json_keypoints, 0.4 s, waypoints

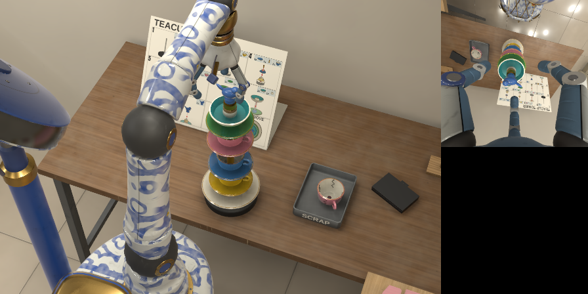R 427 -23 493, 0 0 -100, 33 94 0, 90, tips 0 -53 147, 46 26 146, -46 26 146. Camera -632 -431 1686, 59 23 -78, 34 -94 -2
{"arm": {"points": [427.7, -23.6, 613.3, 409.0, -75.3, 493.2, 445.5, 28.7, 493.4], "thumb": [0.0, -53.2, 146.8], "index": [45.7, 26.5, 146.4], "middle": [-46.2, 26.5, 146.3]}}

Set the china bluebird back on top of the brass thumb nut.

{"done": true}
